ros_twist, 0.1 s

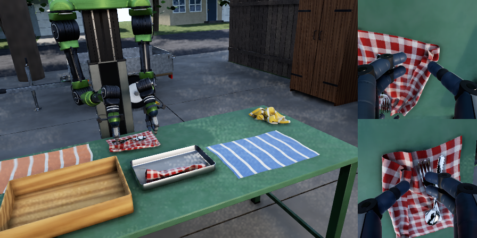R 492 -81 58, -16 0 -99, -98 12 16, 23, tips 0 -20 145, 12 20 146, -12 20 146. L 534 109 76, 2 0 -100, 100 9 2, 32, tips 0 24 145, 12 -25 146, -12 -25 146. Base. Camera 1791 -231 673, -86 33 -39, 38 92 -5

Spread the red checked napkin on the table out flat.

right_twist: {linear: {x: 0.009, y: 0.007, z: -0.014}, angular: {x: -0.09, y: 0.48, z: -0.19}}
right_gripper: {position: 0.020}
right_thumb: {thumb_x: 0.000, thumb_y: 0.000, thumb_z: 0.000}
right_index: {index_x: 0.000, index_y: 0.000, index_z: 0.000}
right_middle: {middle_x: 0.000, middle_y: -0.015, middle_z: 0.001}
left_twist: {linear: {x: 0.005, y: -0.023, z: -0.011}, angular: {x: 0.00, y: 0.03, z: 0.00}}
left_gripper: {position: 0.025}
left_thumb: {thumb_x: 0.000, thumb_y: 0.000, thumb_z: 0.000}
left_index: {index_x: 0.000, index_y: 0.000, index_z: 0.000}
left_middle: {middle_x: 0.000, middle_y: 0.016, middle_z: -0.002}
cmd_vel: {linear: {x: 0.000, y: 0.000}, angular: {z: 0.00}}
